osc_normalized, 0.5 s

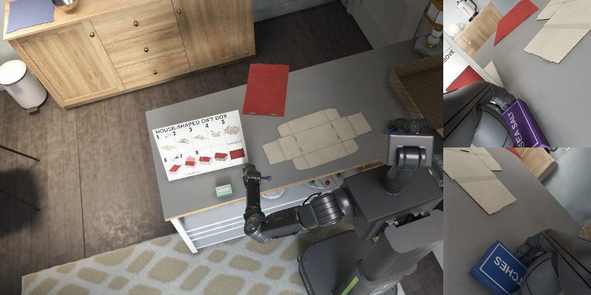R 484 -416 754, 0 0 -100, 99 11 0, 51, tips 13 4 104, 18 68 105, 4 68 106, -11 67 102, -24 65 92. L 509 339 753, 0 0 -100, -99 15 0, 69, tips 13 3 104, 18 -79 105, 3 -79 105, -10 -79 102, -23 -74 92. Base. Camera -323 552 2518, 51 -6 -86, -30 -95 -12

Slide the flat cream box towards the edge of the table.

[0.068, 0.075, 0.217, 0.004, -0.052, -0.002, -1.00, 0.000, -0.092, -0.006, 0.000, 0.126, -0.005, 0.000, 0.132, 0.001, 0.000, 0.122, 0.001, 0.000, 0.122, -0.033, 0.053, -0.087, 0.219, -0.010, -0.057, 0.001, -1.00, 0.000, 0.050, -0.007, 0.001, -0.047, -0.006, 0.000, -0.056, 0.000, 0.000, -0.056, 0.001, 0.000, -0.073, -0.033, 0.000, 0.000, 0.000]
